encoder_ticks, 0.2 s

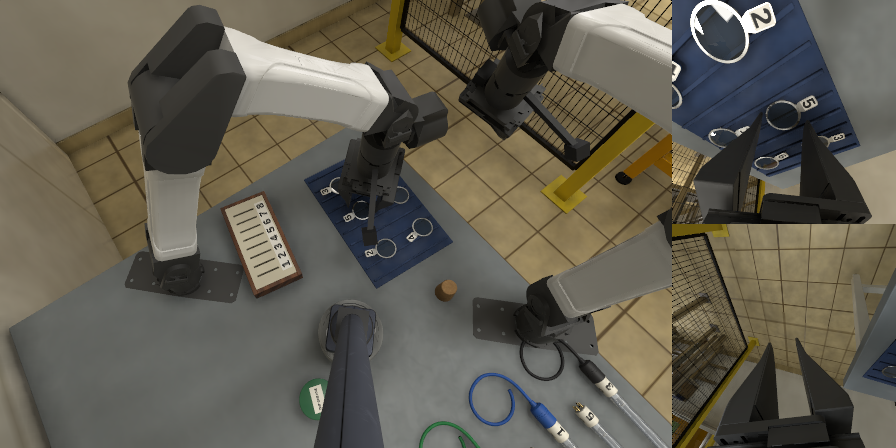R joints 26 -1 108 55 104 -32, 361 -227 124, 38 -9 -92, -75 56 -37, 26. L joints 58 22 100 56 100 53, 233 7 23, 16 6 -99, 9 99 7, 47. Camera -99 9 624, 43 6 -90, 14 -99 0
2340,2033,3273,2679,3237,1689,26,2713,2298,3186,2686,3182,2652,47

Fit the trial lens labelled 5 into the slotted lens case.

2341,2033,3273,2679,3237,1689,26,2713,2308,3184,2689,3182,2653,47
